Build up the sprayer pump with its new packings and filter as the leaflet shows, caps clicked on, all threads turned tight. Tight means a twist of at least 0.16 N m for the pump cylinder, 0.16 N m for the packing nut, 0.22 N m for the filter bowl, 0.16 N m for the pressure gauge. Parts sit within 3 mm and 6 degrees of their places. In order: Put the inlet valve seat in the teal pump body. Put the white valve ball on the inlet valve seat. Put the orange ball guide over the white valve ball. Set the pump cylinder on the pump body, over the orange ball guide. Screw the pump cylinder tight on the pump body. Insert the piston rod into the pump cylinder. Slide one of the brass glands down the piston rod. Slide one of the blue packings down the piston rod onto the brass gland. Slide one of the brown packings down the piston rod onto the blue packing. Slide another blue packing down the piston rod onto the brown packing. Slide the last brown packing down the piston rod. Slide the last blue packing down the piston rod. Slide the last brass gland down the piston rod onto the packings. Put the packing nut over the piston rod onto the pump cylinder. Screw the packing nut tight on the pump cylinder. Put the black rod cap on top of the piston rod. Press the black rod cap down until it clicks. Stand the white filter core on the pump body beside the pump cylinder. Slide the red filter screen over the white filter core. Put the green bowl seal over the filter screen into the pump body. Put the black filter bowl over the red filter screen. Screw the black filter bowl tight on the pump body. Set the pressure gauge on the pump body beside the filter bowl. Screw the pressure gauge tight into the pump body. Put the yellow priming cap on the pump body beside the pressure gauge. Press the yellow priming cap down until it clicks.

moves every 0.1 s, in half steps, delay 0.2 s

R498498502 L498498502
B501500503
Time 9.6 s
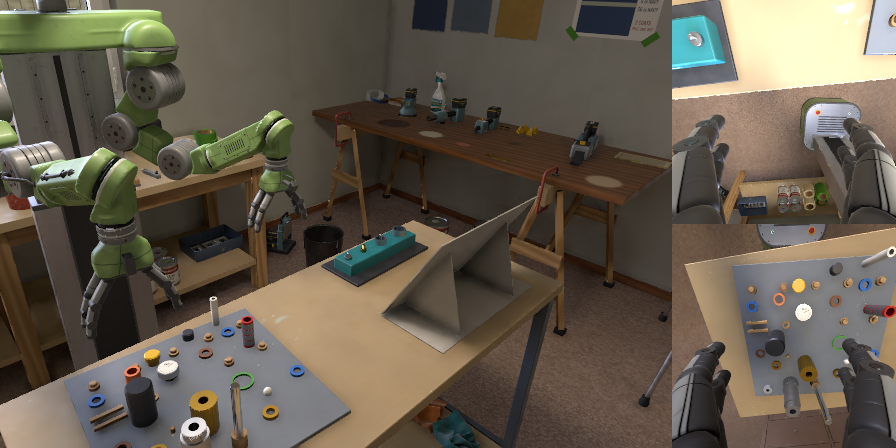C526 R411628428500600500581500559126t518426647i518574647m482574647r482426647e353580477 L462642554500600500419500441126t518574647i518426647m482426647r482574647e393607574

B503500512
B506500524
R498500500 B509500536
B513500547
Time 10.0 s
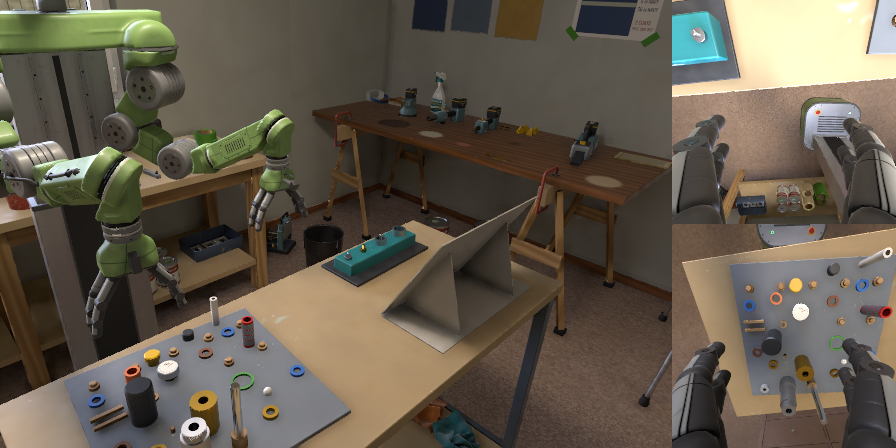C526 R414628429500600500579500561126t518426647i518574647m482574647r482426647e354580476 L463642556500600500421500439126t518574647i518426647m482426647r482574647e393607575

B515500556
B517500565
B519500571
L496498502 B520500576
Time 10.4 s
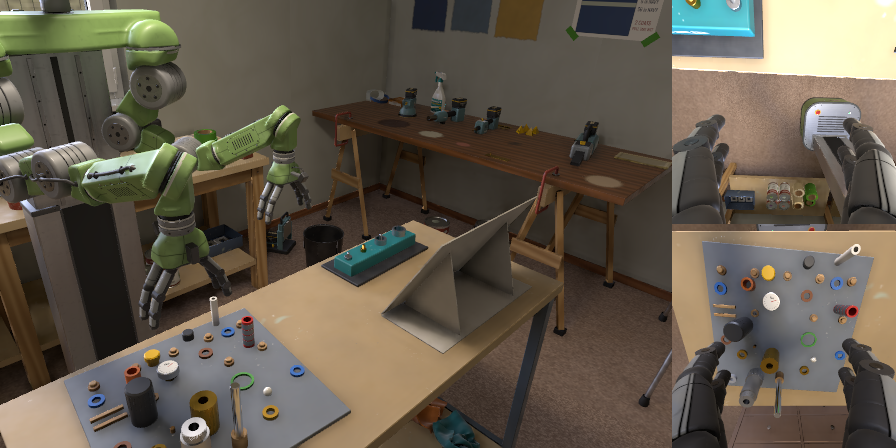C526 R436629438500600500570500571126t518426647i518574647m482574647r482426647e368580476 L466642571500600500430500429126t518574647i518426647m482426647r482574647e395607579

B521500579
B521501581
B521501580
B520500577
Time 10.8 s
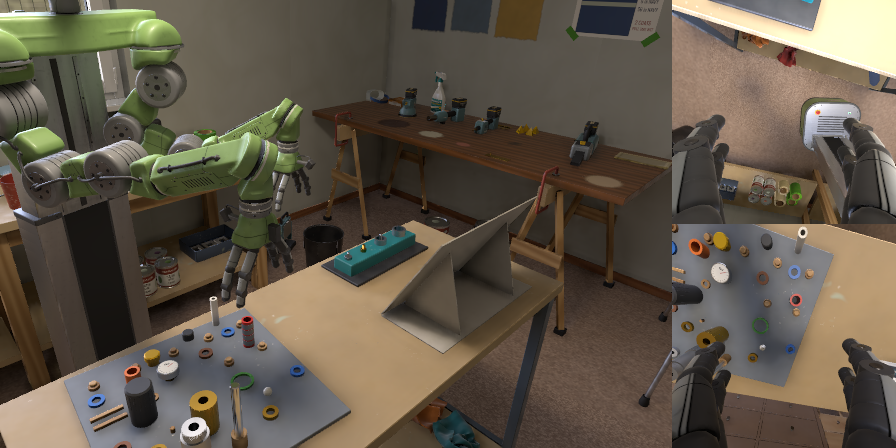C526 R467628458500600500552500585126t518426647i518574647m482574647r482426647e392580480 L467642594500600500448500415126t518574647i518426647m482426647r482574647e395607586

B519500572
B517500566
B515500558
B513500549
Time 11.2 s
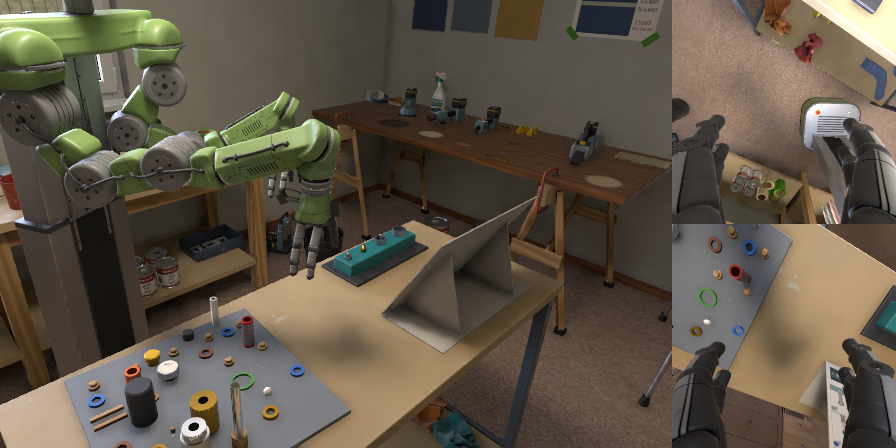C526 R493629484500600500532500595126t518426647i518574647m482574647r482426647e414580490 L462642617500600500468500405126t518574647i518426647m482426647r482574647e394607593

B510500538
B507500526
B504500514
hold
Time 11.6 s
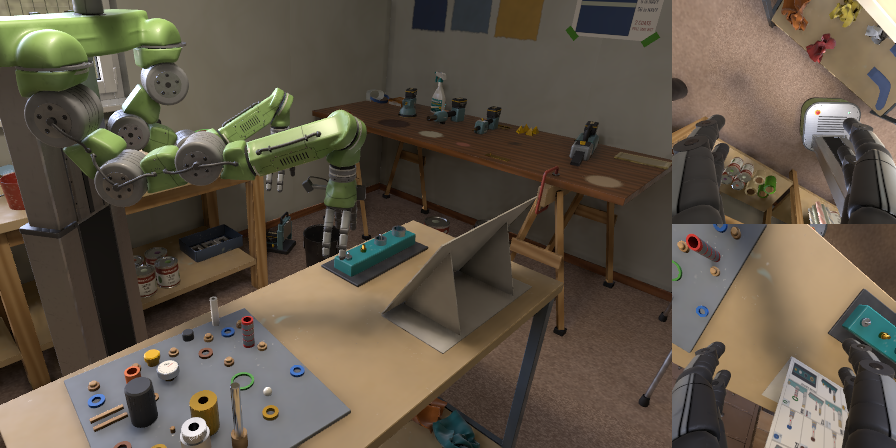C526 R505629503500600500519500598126t518426647i518574647m482574647r482426647e428580499 L457642631500600500481500402126t518574647i518426647m482426647r482574647e392607598

hold
hold
hold
hold
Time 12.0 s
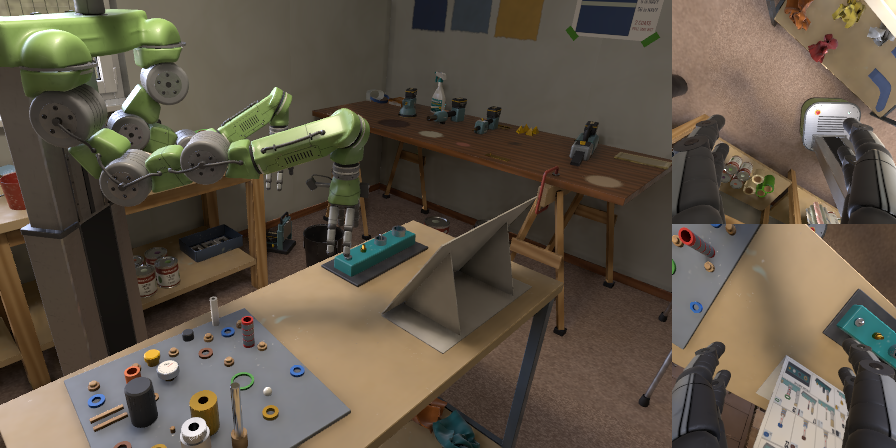C526 R506628505500600500518500598126t518426647i518574647m482574647r482426647e430580500 L456642632500600500482500402126t518574647i518426647m482426647r482574647e392607599

hold
R487490483500502500500t500505500i500495500m500495500r500505500
R475482460500508500500t500511500i500489500m500489500r500511500
R460478430500518500500t500511500i500489500m500489500r500511500
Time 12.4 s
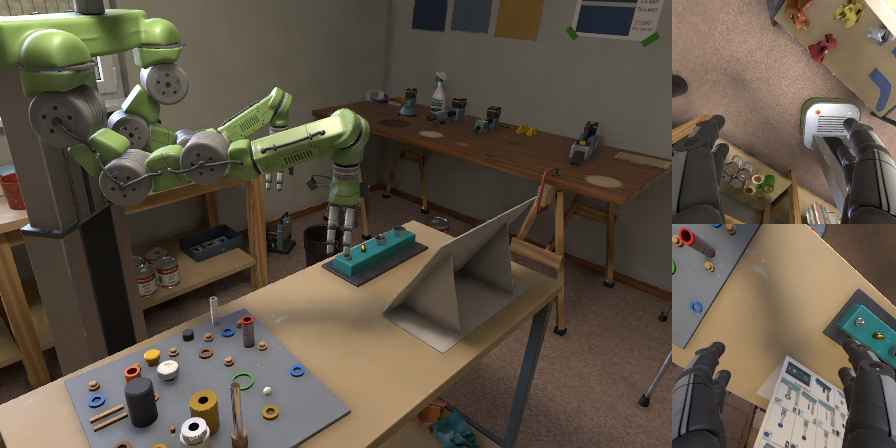C526 R506628505500600500518500598126t518426647i518574647m482574647r482426647e430580500 L456642632500600500482500402126t518574647i518426647m482426647r482574647e392607599

R448482409500528500500t500509499i500489499m500489499r500511499
R439486390500534500500t500507500i500489500m500489500r500511500
R436492384500536500500t500506500i500489500m500489500r500511500
R436496382500536502500t500506500i500488500m500488500r500512500
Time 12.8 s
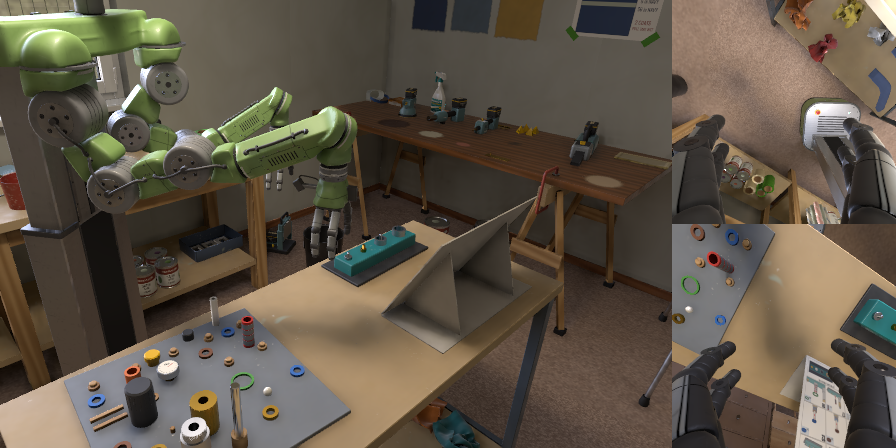C526 R498625489501600500532500595104t518440647i518559647m482559647r482441647e424581494 L456642632500600500482500402126t518574647i518426647m482426647r482574647e392607599

R436498384500536502500t500506500i500489500m500489500r500511500
R436500384500534502500t500507500i500489500m500489500r500511500
R434502382500534502500t500508500i500488500m500488500r500512500
R434504382500534502500t500509500i500488500m500488500r500512500
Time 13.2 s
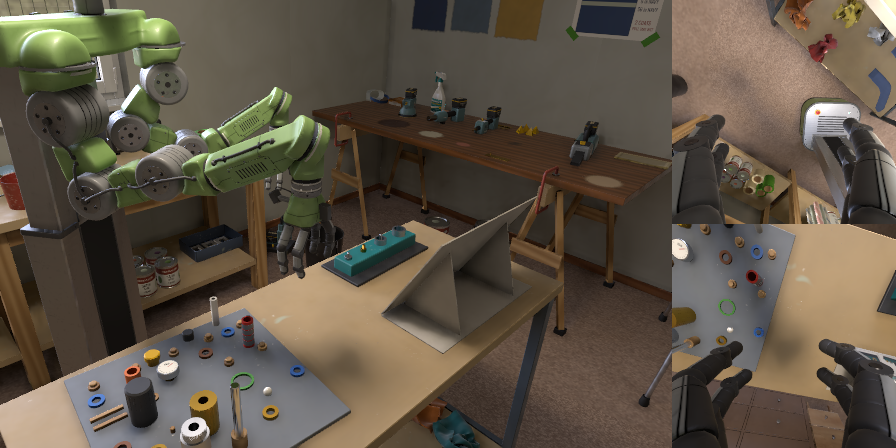C526 R485624465501600500556499583082t518447647i518546647m482546647r482454647e414584485 L456642632500600500482500402126t518574647i518426647m482426647r482574647e392607599

R434508384498534502500t500509500i500488500m500488500r500512500
R435510386498534502500t500509500i500494500m500494500r500506500
R435512386498534500500t500511500i500495500m500495500r500505500
R435516386500534500500t500512500i500496500m500496500r500504500e480508452
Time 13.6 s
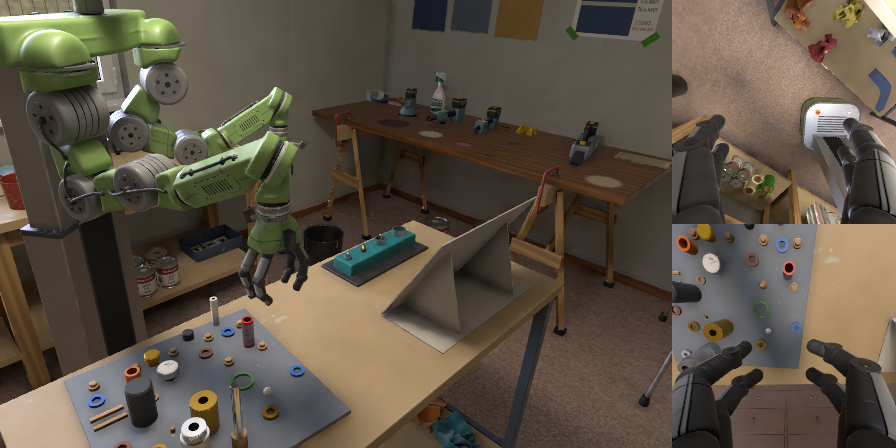C526 R471625440500600500574500567058t518458647i518532647m482532647r482468647e407586475 L456642632500600500482500402126t518574647i518426647m482426647r482574647e392607599

R435520386500534500500t500502500i500495499m500495499r500505499e482506450
R437522388498534500500t500511497i500480494m500480494r500520494
R437526388498534502500t500504500i500499500m500499500r500501500
R437530388498532502500t500509498i500492498m500492498r500508498
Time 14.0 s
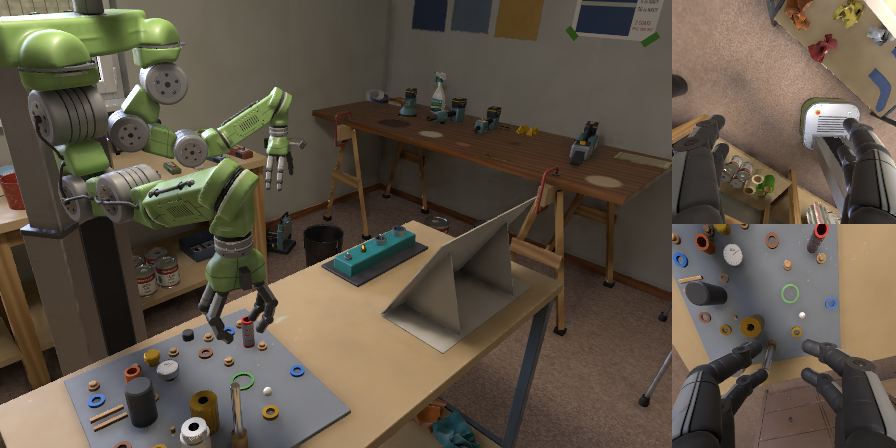C526 R458629416501600501588499547043t518468647i518527646m482527646r482473646e402587465 L456642632500600500482500402126t518574647i518426647m482426647r482574647e392607599

R439536390498532500500t500499501i500509502m500509502r500491502
R441544395498532500500
R442550399498532500500i500507502m500507502r500493502e487514441
R446562403498532500500e487520443 Le502498500
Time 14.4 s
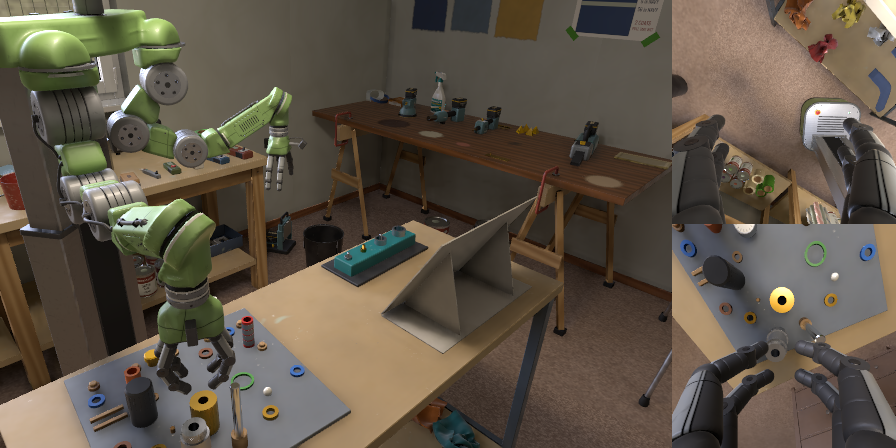C526 R446636393500600501597500524031t518475646i518522645m482522645r482478645e400591453 L456642632500600500482500402126t518574647i518426647m482426647r482574647e392607599

R449574411496530500500
R460586428496522500500
R472590449496514498500
R484578475
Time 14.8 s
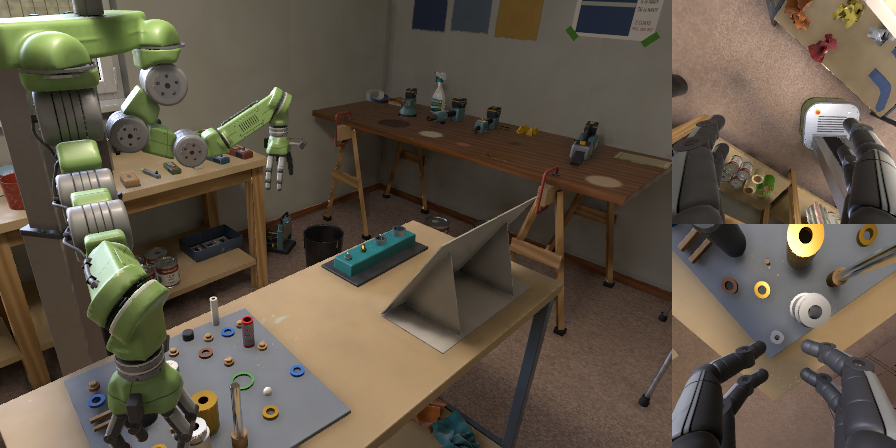C526 R435651372499600501600501502038t518473646i518527647m482527647r482473647e397594440 L456642632500600500482500402126t518574647i518426647m482426647r482574647e392607599

R493556491
R500528500
R502506502498500500500
hold
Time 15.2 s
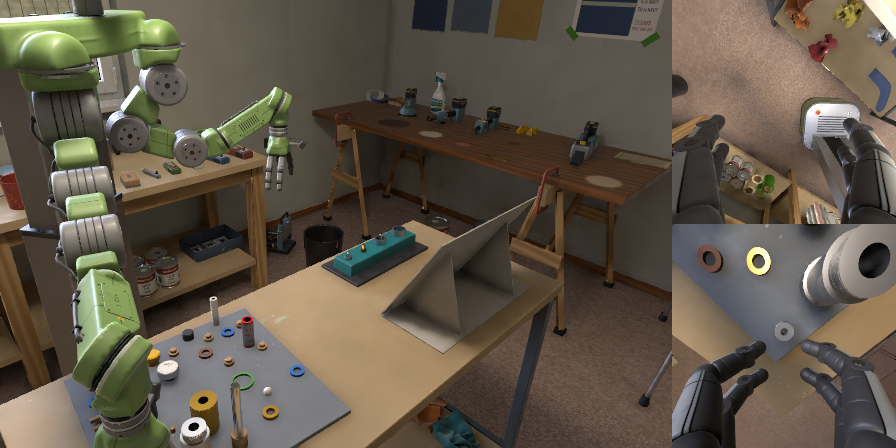C526 R432666367500600501600500498038t518473646i518527647m482527647r482473647e396599435 L456642631500600500482500402126t518574647i518426647m482426647r482574647e392607599

hold
hold
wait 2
R498496504
hold
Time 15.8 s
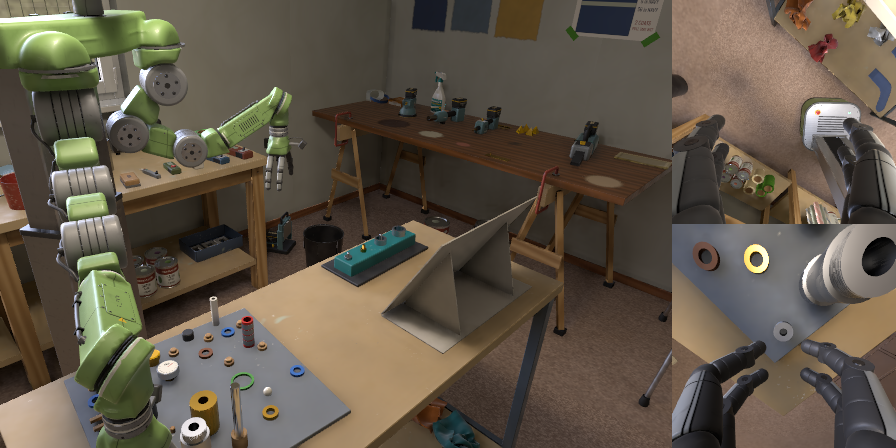C526 R432666367500600500600500498038t518473646i518527647m482527647r482473647e396599435 L456642631500600500482500402126t518574647i518426647m482426647r482574647e392607599

hold
hold
R499514506
R499534508
R499546508
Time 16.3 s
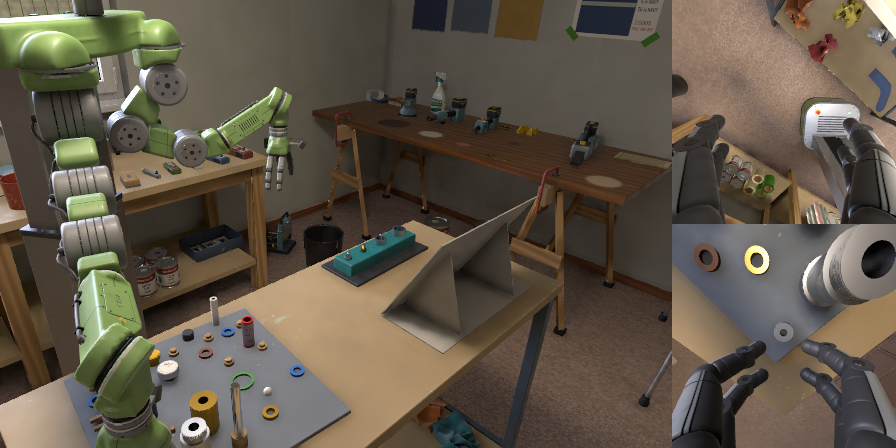C526 R432666367500600500600500498038t518473646i518527647m482527647r482473647e396599435 L456642632500600500482500402126t518574647i518426647m482426647r482574647e392607599

R498546504
R498540504
R498530502
R500514502
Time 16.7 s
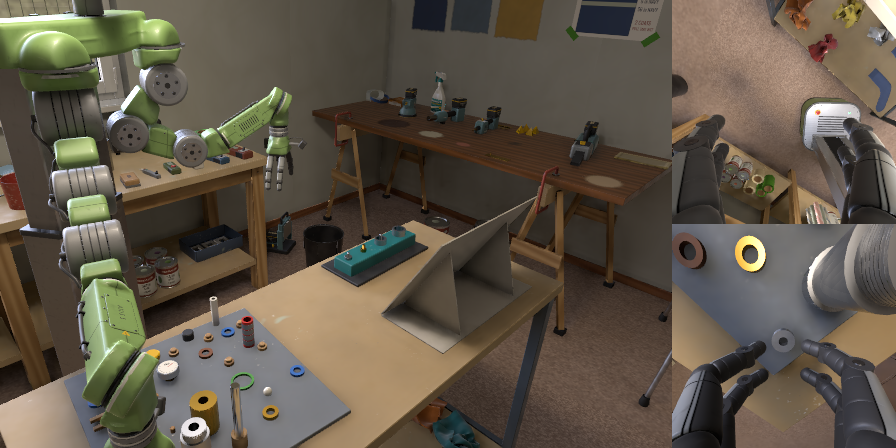C526 R432673368500600500600500498038t518473646i518527647m482527647r482473647e396602436 L456642632500600500482500402126t518574647i518426647m482426647r482574647e392607599

hold
R498506504
hold
R498504504t500502500i500498500m500497500r500503500
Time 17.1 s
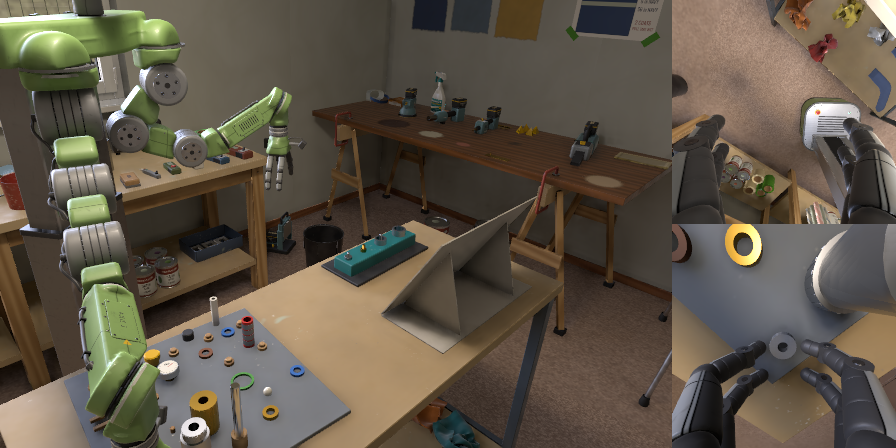C526 R432678368500600500600500498038t518473646i518527646m482527647r482473646e396603435 L456642632500600500482500402126t518574647i518426647m482426647r482574647e392607599

R496496504t500508500i500492500m500491500r500508500
R496488504t500511500i500488500m500488500r500512500
Rt500511500i500488500m500488500r500512500
Rt500501499i500497499m500497499r500503499
Rt500506497i500489495m500493496r500507496
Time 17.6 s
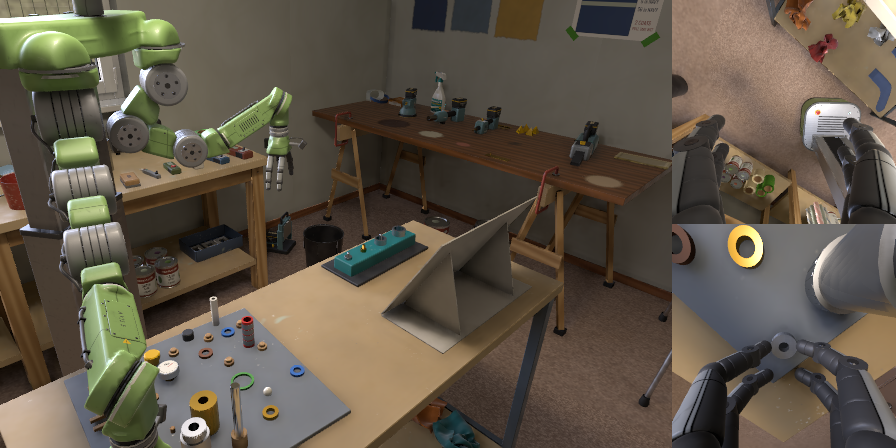C526 R432677368500600500600500498026t518480647i518521647m482518647r482481647e396603436 L456642631500600500482500402126t518574647i518426647m482426647r482574647e392607599

Rt500511494i500481491m500487493r500512493
Rt500513495r500513494
Rt500513495i500482493m500489495r500510496
Rt500512496m500493498r500507498
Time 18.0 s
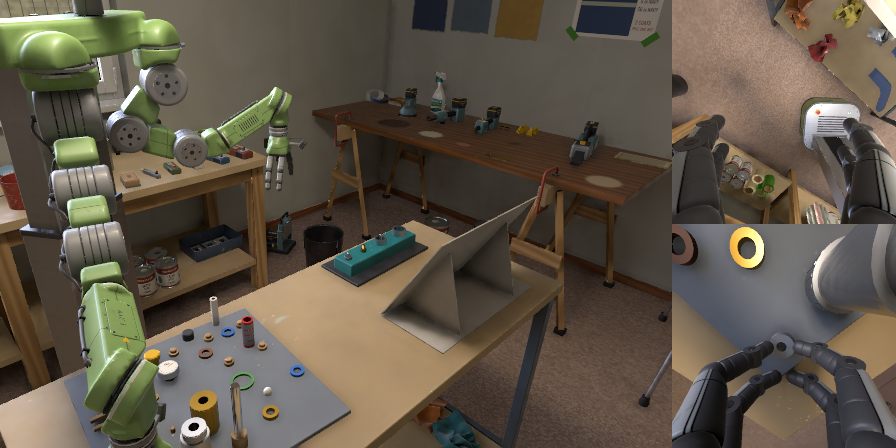C526 R432677368500600500600500498020t518482646i518518645m482510643r482489643e396603436 L456642632500600500482500402126t518574647i518426647m482426647r482574647e392607599

Ri500485495
hold
R498496504m500493497
R498478504
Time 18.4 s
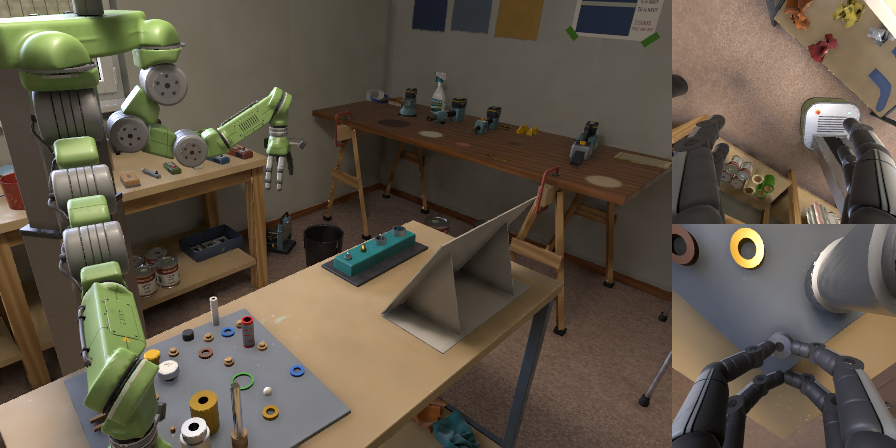C526 R432676368500600500600500498015t518483645i518515644m482506642r482494642e396603436 L456642632500600500482500402126t518574647i518426647m482426647r482574647e392607599

R500452502
R500418502
R501394506
R508386527
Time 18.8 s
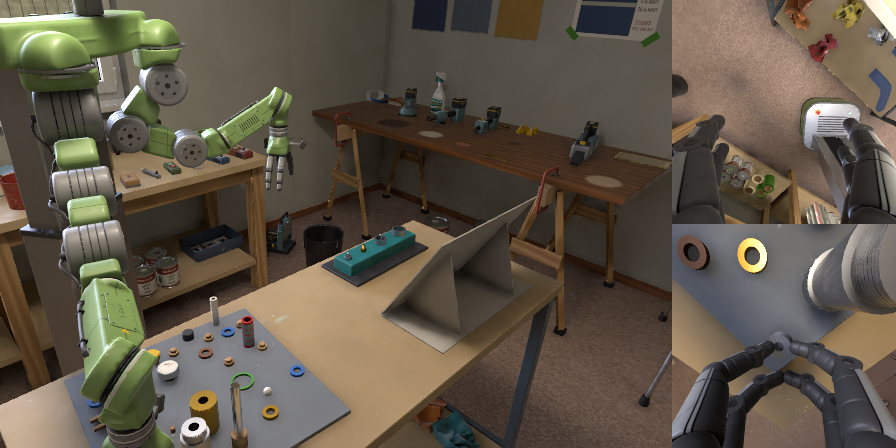C526 R432670368500600500600500498015t518483646i518514644m482506642r482494642e396602436 L456642631500600500482500402126t518574647i518426647m482426647r482574647e392607599

R518392552
R531410579502498502500
R540430600502496502500
R545450612t500514494i500487495e508488567 Le500502500
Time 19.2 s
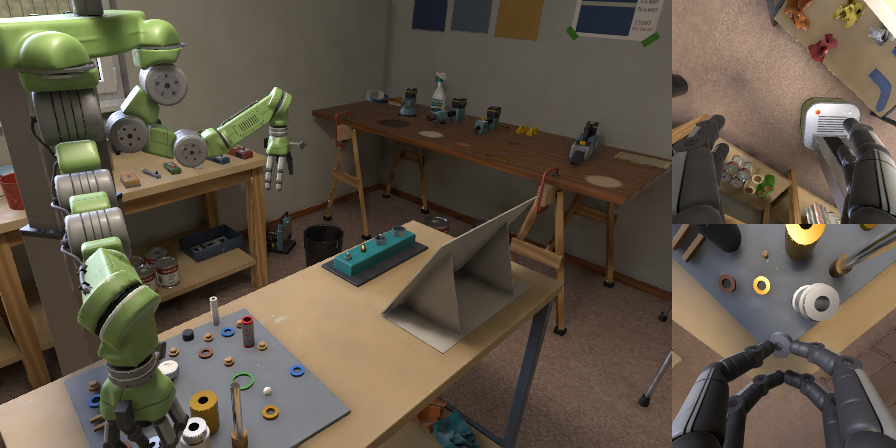C526 R434648375501600499600499498015t518483646i518514644m482505642r482494642e396598440 L456642631500600500482500402126t518574647i518426647m482426647r482574647e392607599

R546462616502498500500
R546472618502498500500
R546484620
R548486621502496500500
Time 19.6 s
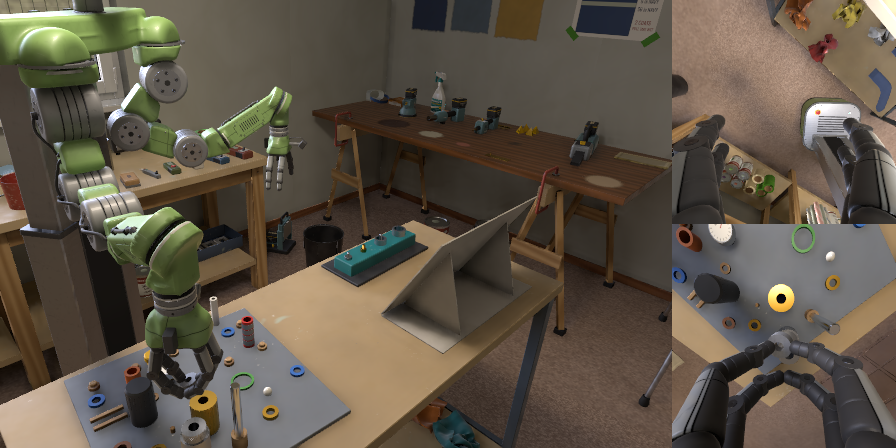C526 R444638398500600499600500500015t518483646i518514644m482505642r482494642e397596454 L456642632500600500482500402126t518574647i518426647m482426647r482574647e392607599

R550490621
R548494621
R548498622502498502500
R548500622502496500500
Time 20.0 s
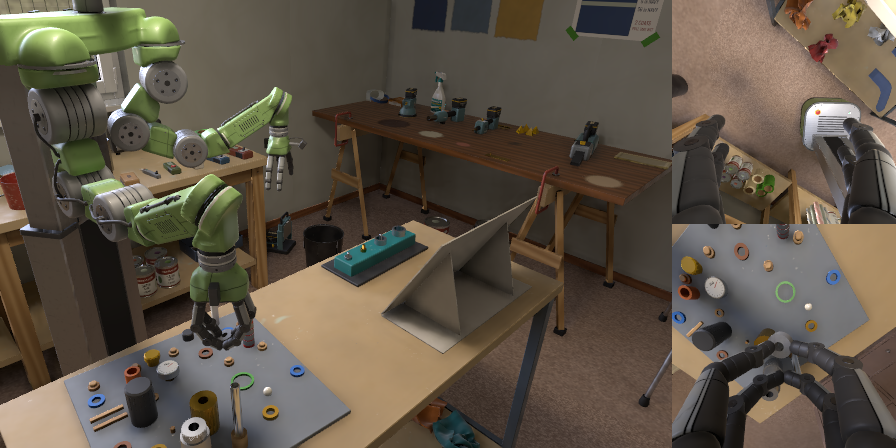C526 R454635422500600499600500502015t518483646i518514644m482505642r482494642e397598467 L456642632500600500482500402126t518574647i518426647m482426647r482574647e392607599

R548502621502496500500
R546506618
R548506619502498500500
R548510619
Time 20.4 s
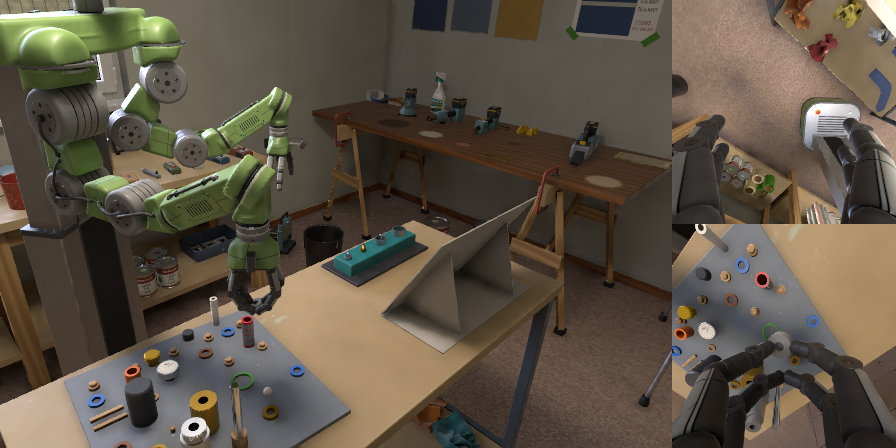C526 R464636448500600499600500504015t518483646i518514644m482505642r482494642e399600478 L456642632500600500482500402126t518574647i518426647m482426647r482574647e392607599

R546510618502496498500
R546510618
R546510616
R546514616502498500500
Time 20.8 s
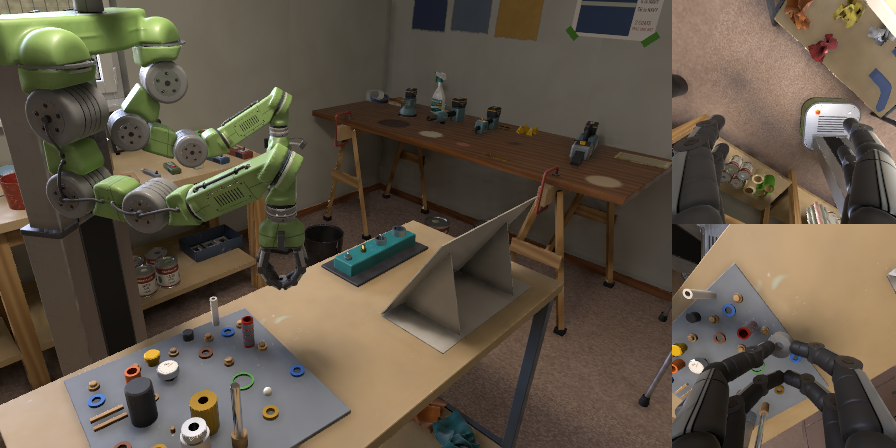C526 R474638473500600499600500506015t518483646i518514644m482505642r482494642e404603487 L456642632500600500482500402126t518574647i518426647m482426647r482574647e392607599

R546516616502496500500
R546516616
R546518616500498498500
R546520614500498498500i500488496
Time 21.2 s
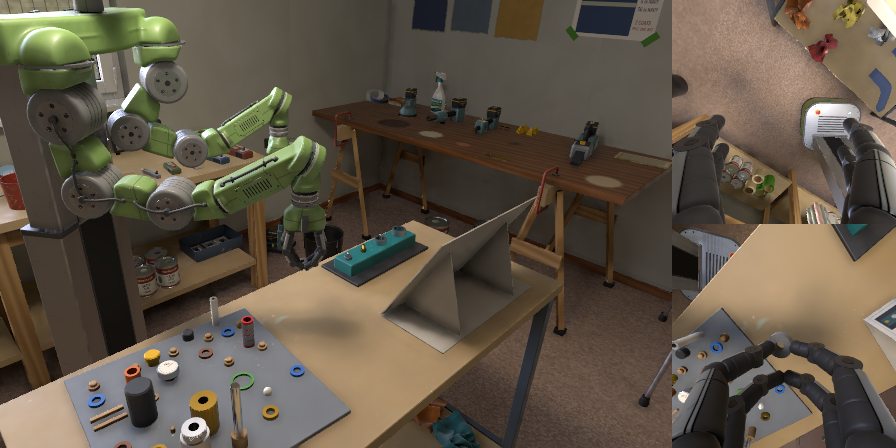C526 R485641497499600499600501507015t518483646i518514644m482505642r482494642e412605496 L456642632500600500482500402126t518574647i518426647m482426647r482574647e392607599

R546522614502496498500
R543524604
R536524591502498496500
R526522566
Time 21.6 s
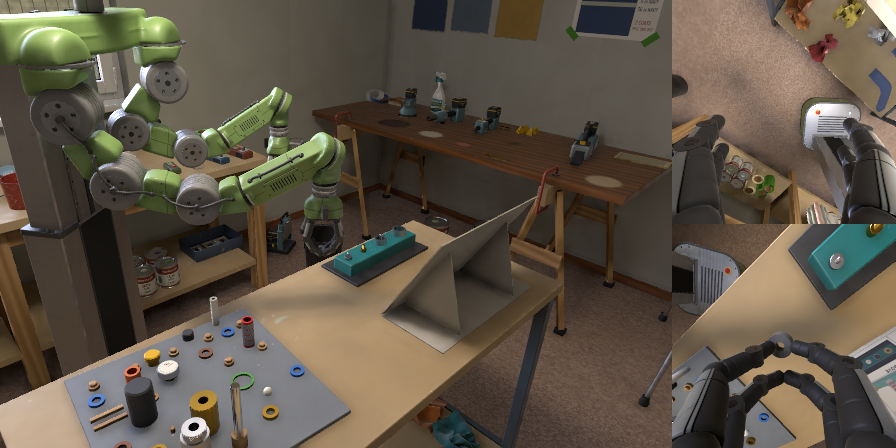C526 R495646522498600499600502509015t518483646i518515645m482505642r482494642e422608507 L456642632500600500482500402126t518574647i518426647m482426647r482574647e392607599

R517518542
R507510517
hold
hold
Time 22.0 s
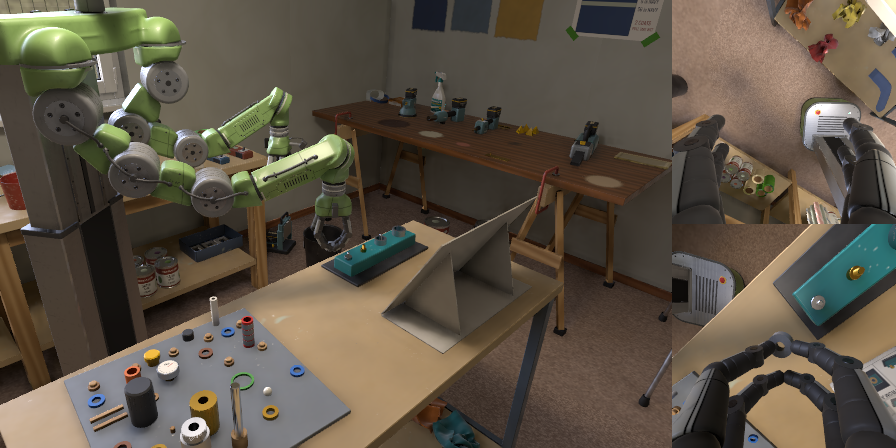C526 R500651535499600499600501510016t518484646i518515645m482505642r482494642e428606514 L456642632500600500482500402126t518574647i518426647m482426647r482574647e392607599

hold
hold
hold
R496500496
R497500494
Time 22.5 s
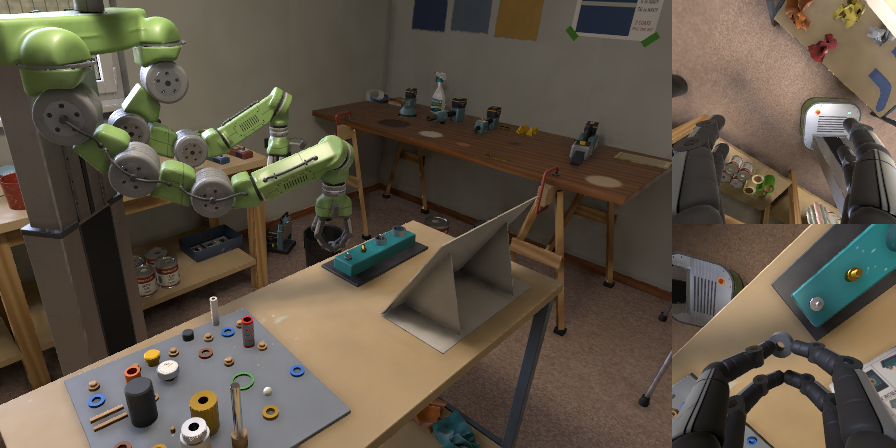C526 R500651535500600500600500510016t518484646i518515645m482505642r482494642e428607514 L456642632500600500482500402126t518574647i518426647m482426647r482574647e392607599

hold
hold
hold
B501502500
B506508500
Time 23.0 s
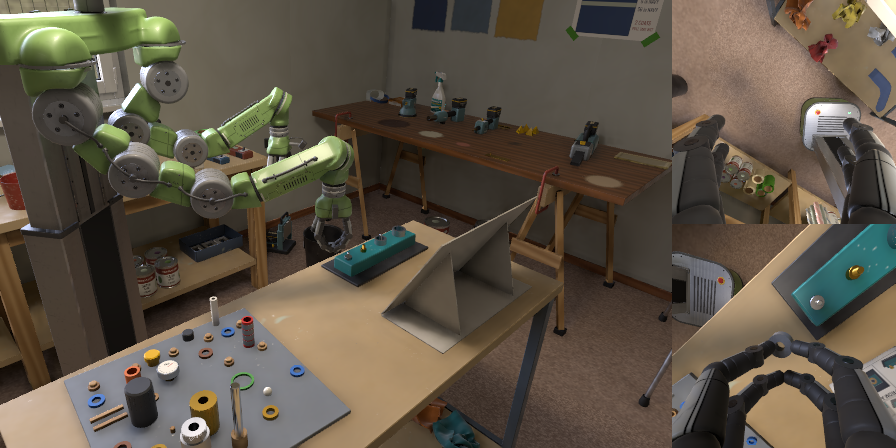C526 R500652534500600500600500510016t518484646i518515645m482505642r482494642e427607514 L456642632500600500482500402126t518574647i518426647m482426647r482574647e392607599

B513517500
B520527500
B526536500
B531544500
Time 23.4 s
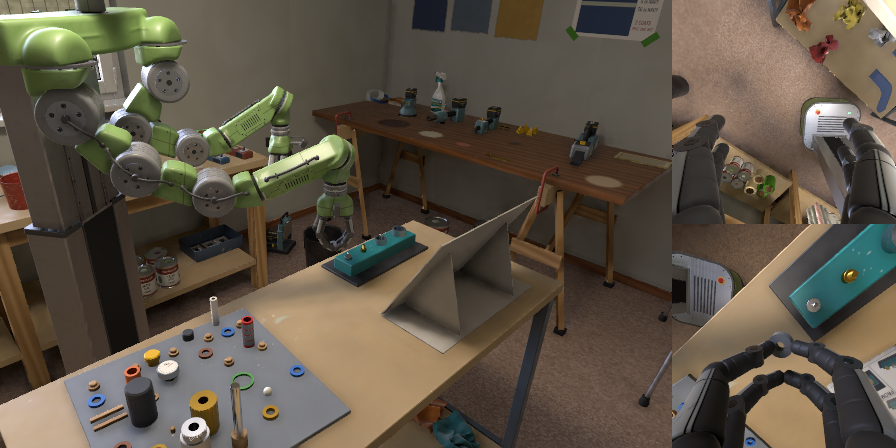C526 R501651536500600500600500510016t518484646i518515645m482505642r482494642e430607517 L457641633500600500482500402126t518574647i518426647m482426647r482574647e395607602

B535550501
B538553501
B540554501
B540554500
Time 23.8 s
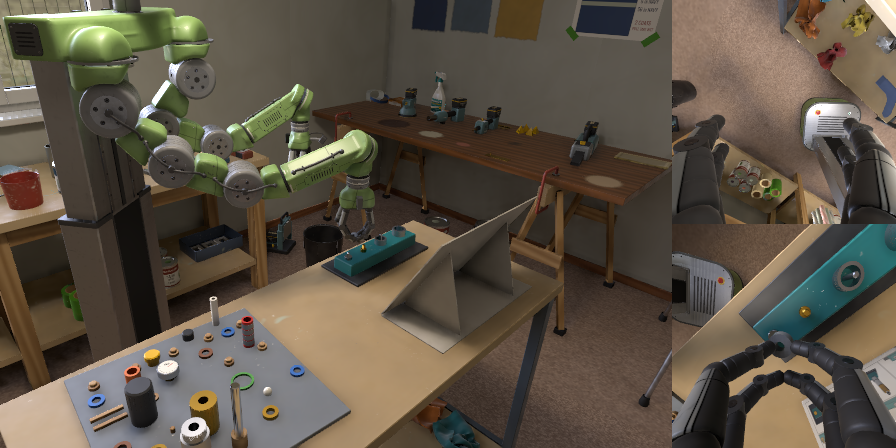C526 R518652552500600500600500510016t518484646i518515645m482505642r482494642e446607532 L475642650500600500482500402126t518574647i518426647m482426647r482574647e411607617

B538552500
B534548500
B530543501
B526536501
